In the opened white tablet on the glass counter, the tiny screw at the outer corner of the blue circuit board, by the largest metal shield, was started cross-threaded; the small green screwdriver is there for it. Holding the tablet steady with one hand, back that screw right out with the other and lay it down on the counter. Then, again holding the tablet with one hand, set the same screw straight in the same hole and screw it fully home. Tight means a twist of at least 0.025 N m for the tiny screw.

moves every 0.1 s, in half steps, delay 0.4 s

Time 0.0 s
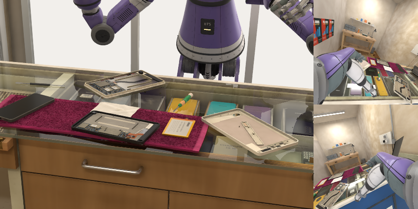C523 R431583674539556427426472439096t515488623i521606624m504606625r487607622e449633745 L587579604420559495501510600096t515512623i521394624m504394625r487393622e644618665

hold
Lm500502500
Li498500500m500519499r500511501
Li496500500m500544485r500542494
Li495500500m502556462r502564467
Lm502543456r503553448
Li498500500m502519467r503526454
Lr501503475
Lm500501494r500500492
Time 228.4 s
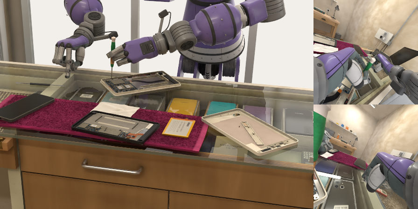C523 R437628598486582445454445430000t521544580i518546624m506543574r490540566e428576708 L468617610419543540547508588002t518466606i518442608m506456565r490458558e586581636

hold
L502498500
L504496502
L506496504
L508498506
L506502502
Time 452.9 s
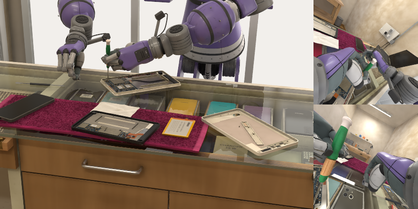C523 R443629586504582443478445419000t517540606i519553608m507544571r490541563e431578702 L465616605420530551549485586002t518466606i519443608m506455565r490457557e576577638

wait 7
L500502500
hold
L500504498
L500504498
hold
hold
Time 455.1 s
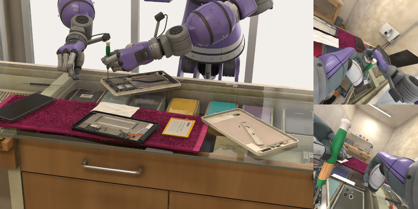C523 R443629586504582443478445419000t517540606i519553608m507544571r490541563e431578702 L465617605420530551549485586002t518466606i519443608m506455565r490457557e576577638

hold
hold
hold
hold
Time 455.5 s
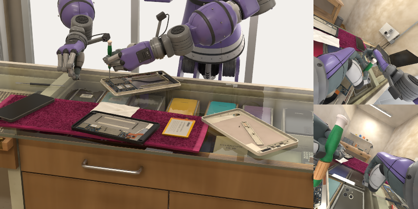C523 R443629586504582443478445419000t517540606i519553608m507544571r490541563e431578702 L466617606420530551549485586002t518466606i519443608m506455565r490457557e578577637

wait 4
L500498500
hold
L500496498
L500494498
L498496496
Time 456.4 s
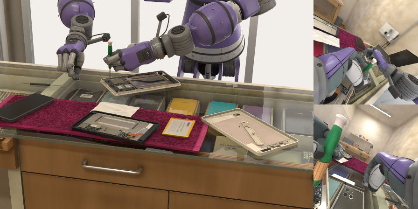C523 R443629586504582443478445419000t517540606i519553608m507544571r490541563e431578702 L466617606420530551549485586002t518466606i519443608m506455565r490457557e578577637

L494498498
L492500498
L492500500
L496504500
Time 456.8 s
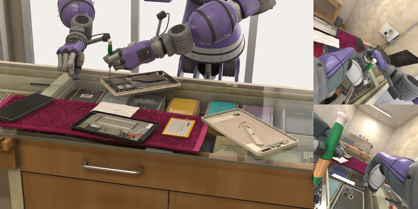C523 R443629586504582443478445419000t517540606i519553608m507544571r490541563e431578702 L466616606420530551549485586002t518466606i519443608m506455565r490457557e578576637

L498506502
hold
L498502500
hold
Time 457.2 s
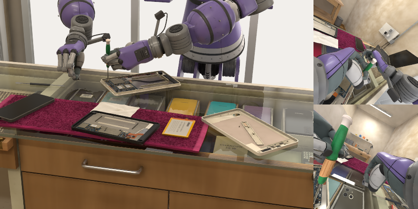C523 R443629586504582443478445419000t517540606i519553608m507544571r490541563e431578702 L464616605420530552549485586002t518466606i519443608m506455565r490457557e576576638

hold
L502500502
L504500502
L506500502
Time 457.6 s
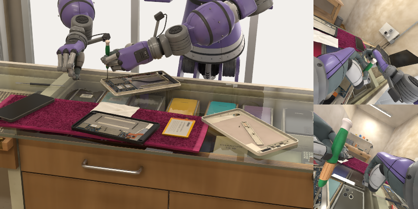C523 R443629586504582443478445419000t517540606i519553608m507544571r490541563e431578702 L464617605420530551549485586002t518466606i519443608m506455565r490457557e576577638

L506500502
L506500502
L504498502
L504498502
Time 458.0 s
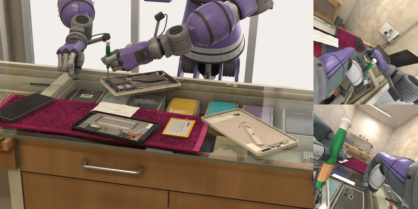C523 R443629586504582443478445419000t517540606i519553608m507544571r490541563e431578702 L465617606420530552549485586002t518466606i519443608m506455565r490457557e576577638

L506500502
L506500502
L504500502
L502500502
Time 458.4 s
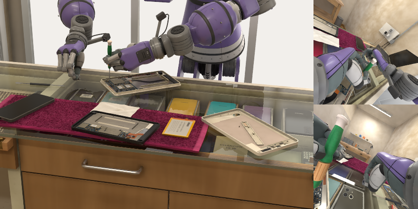C523 R443629586504582443478445419000t517540606i519553608m507544571r490541563e431578702 L466617606420530551549485586002t518466606i519443608m506455565r490457557e578577637

hold
hold
hold
hold
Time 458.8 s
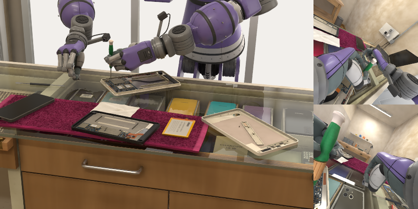C523 R443629586504582443478445419000t517540606i519553608m507544571r490541563e431578702 L467617607420530551549485586002t518466606i519443608m506455565r490457557e579577637

hold
hold
hold
hold
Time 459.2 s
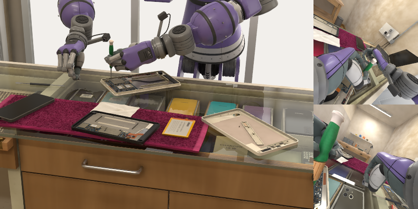C523 R443629586504582443478445419000t517540606i519553608m507544571r490541563e431578702 L467617607420530551549485586002t518466606i519443608m506455565r490457557e579577637

hold
L502500500
L504500502
L506500502
L504500502
L504500502
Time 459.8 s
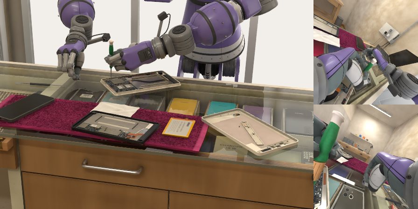C523 R443629586504582443478445419000t517540606i519553608m507544571r490541563e431578702 L467617607420530551549485586002t518466606i519443608m506455565r490457557e579577637

L504500502
L504500502
L504500500
hold
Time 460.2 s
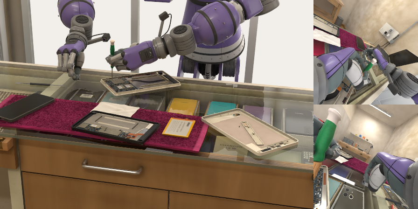C523 R443629586504582443478445419000t517540606i519553608m507544571r490541563e431578702 L468617607420530551549485586002t518466606i519443608m506455565r490457557e580577637

hold
L498500500
L496498500
L496496498
